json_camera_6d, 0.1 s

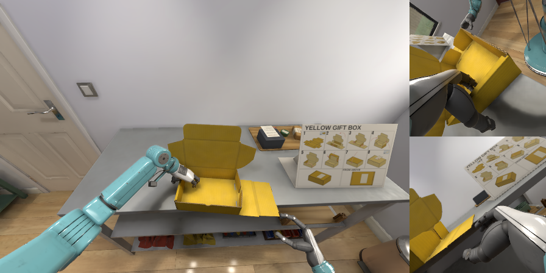R 304 352 540, -82 -26 51, 55 -61 57, 57, tips 15 11 124, 21 83 125, 4 83 125. L -96 217 635, -17 61 77, -98 -17 -9, 79, tips 15 0 124, 22 -94 125, 4 -94 125. Base. Camera 602, 0 -77 -63
{"right": {"position": [0.304, 0.352, 0.540], "rotation": [-0.159, -0.748, -0.645, 0.549, -0.610, 0.572], "gripper": 0.057, "thumb": [0.015, 0.011, 0.124], "index": [0.021, 0.083, 0.125], "middle": [0.004, 0.083, 0.125]}, "left": {"position": [-0.096, 0.217, 0.635], "rotation": [-0.081, 0.775, -0.626, -0.981, -0.172, -0.086], "gripper": 0.079, "thumb": [0.015, 0.000, 0.124], "index": [0.022, -0.094, 0.125], "middle": [0.004, -0.094, 0.125]}, "base": [0.000, 0.000, 0.000]}

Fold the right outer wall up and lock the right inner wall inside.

{"right": {"position": [0.264, 0.350, 0.548], "rotation": [-0.139, -0.771, -0.622, 0.559, -0.579, 0.593], "gripper": 0.057, "thumb": [0.015, 0.010, 0.124], "index": [0.021, 0.082, 0.125], "middle": [0.004, 0.083, 0.125]}, "left": {"position": [-0.096, 0.221, 0.639], "rotation": [-0.079, 0.757, -0.649, -0.975, -0.195, -0.109], "gripper": 0.079, "thumb": [0.015, 0.001, 0.124], "index": [0.022, -0.094, 0.125], "middle": [0.004, -0.094, 0.125]}, "base": [0.000, 0.000, 0.000]}
